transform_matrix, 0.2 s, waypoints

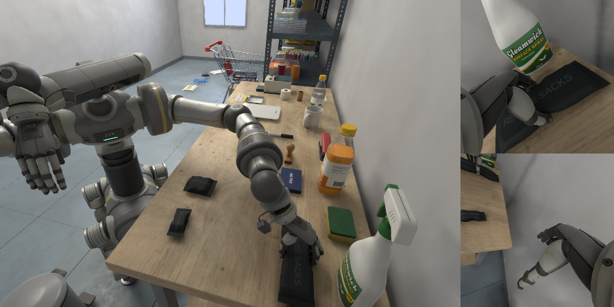R 555 -108 216, 0 0 -100, 100 0 0, 81, tips 13 -10 103, 18 89 104, 3 90 105, -11 90 102, -24 88 86. L 887 319 15, 12 -12 -99, -70 -71 0, 53, tips 13 -6 104, 18 -71 106, 3 -71 105, -11 -71 102, -23 -71 92. Camera 1070 23 535, -71 41 -57, 50 87 1
right matrix: -0.001 1.000 0.000 0.555 1.000 0.001 0.000 -0.108 0.000 0.000 -1.000 0.216; gripper: 0.081; thumb: 0.013 -0.010 0.103; index: 0.018 0.089 0.104; middle: 0.003 0.090 0.105; ring: -0.011 0.090 0.102; little: -0.024 0.088 0.086
left matrix: 0.700 -0.704 0.121 0.887 -0.693 -0.710 -0.121 0.319 0.172 0.001 -0.985 0.015; gripper: 0.053; thumb: 0.013 -0.006 0.104; index: 0.018 -0.071 0.106; middle: 0.003 -0.071 0.105; ring: -0.011 -0.071 0.102; little: -0.023 -0.071 0.092

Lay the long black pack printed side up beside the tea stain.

left matrix: 0.697 -0.705 0.127 0.888 -0.695 -0.709 -0.123 0.319 0.176 -0.002 -0.984 0.015; gripper: 0.035; thumb: 0.014 -0.024 0.103; index: 0.018 -0.063 0.105; middle: 0.003 -0.067 0.105; ring: -0.011 -0.067 0.102; little: -0.023 -0.068 0.092
